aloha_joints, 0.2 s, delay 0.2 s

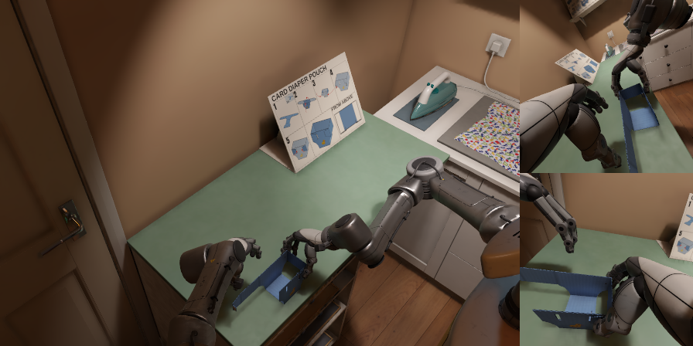R joints 61 40 -76 130 29 -87 124, 552 9 76, 2 40 -92, 97 -25 -8, 71, tips 11 7 134, 26 95 135, 7 94 135, -11 89 132. L joints 91 67 -95 109 130 -32 -33, 608 146 132, -8 -18 -98, -32 94 -14, 88, tips 10 1 134, 25 -103 135, 6 -102 135, -11 -103 131. Torso joints 679. Base. Camera 102 609 1190, 50 -50 -71, -71 -70 0
[1.592, 1.174, -1.661, 1.900, 2.270, -0.553, -0.582, 0.84, 0.010, 0.001, 0.134, 0.025, -0.103, 0.135, 0.006, -0.102, 0.135, -0.011, -0.103, 0.131, 1.068, 0.696, -1.323, 2.265, 0.498, -1.523, 2.159, 0.69, 0.011, 0.007, 0.134, 0.026, 0.095, 0.135, 0.007, 0.094, 0.135, -0.011, 0.089, 0.132, 0.679, 0.000, 0.000, 0.000]

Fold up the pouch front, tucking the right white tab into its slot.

[1.601, 1.108, -1.656, 1.849, 2.185, -0.691, -0.731, 0.85, 0.010, 0.002, 0.134, 0.025, -0.103, 0.135, 0.006, -0.102, 0.135, -0.011, -0.104, 0.131, 1.067, 0.696, -1.323, 2.266, 0.498, -1.522, 2.159, 0.54, 0.007, 0.015, 0.133, 0.025, 0.090, 0.136, 0.008, 0.093, 0.135, -0.011, 0.089, 0.132, 0.679, 0.000, 0.000, 0.000]
